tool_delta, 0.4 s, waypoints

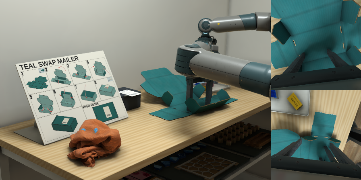R 328 459 1917, -2 97 -24, 66 -16 -73, 126. L 287 539 1765, 0 100 0, 82 0 57, 99. Base. Camera 554, 0 26 97, 100 -1 0

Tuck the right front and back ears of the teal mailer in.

R503508517500500500500 L500500522499500500500 B500500500
